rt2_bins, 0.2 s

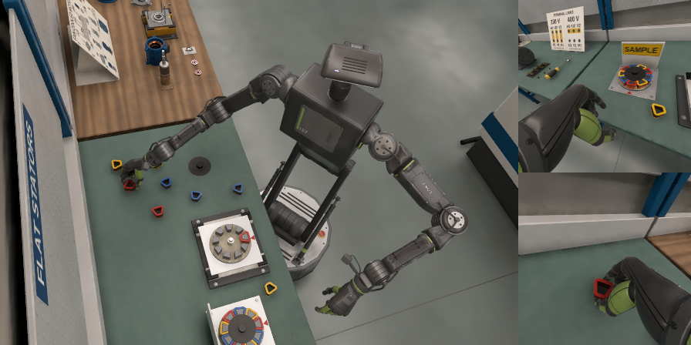R 524 -522 25, 45 11 -89, 24 -97 0, 19, tips 15 23 124, 15 71 125, 6 44 68, -10 40 60, -21 39 55. L 496 330 142, 5 -42 -90, -99 -10 0, 29, tips 15 -16 125, 15 -77 125, 6 -43 74, -10 -40 66, -21 -39 60. Base. Camera 1048 243 1551, -50 -22 -84, -57 81 12

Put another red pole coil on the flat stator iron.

0 128 142 150 128 129 142 243 128 128 128 128 128 128 128 128 126 128 129 127 128 129 127 128 128 128 128 128 128 178 128 128 128 128 128 128 128 128 128 128 128 128 128 128 128 128 128 128
